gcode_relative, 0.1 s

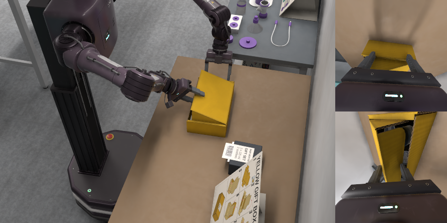R 486 -22 111, 74 27 -61, -63 -1 -77, 52. L 550 147 83, -1 -39 -92, 100 2 -1, 90. Base. Camera 702 -1286 1456, -18 64 -74, 98 21 -6

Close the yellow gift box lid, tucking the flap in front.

T1 G91 G1 X0.0 Y0.0 Z0.0 A0.0 B0.0 C0.0 S51.9
T2 G91 G1 X0.0 Y0.0 Z0.0 A0.0 B0.0 C0.0 S89.7
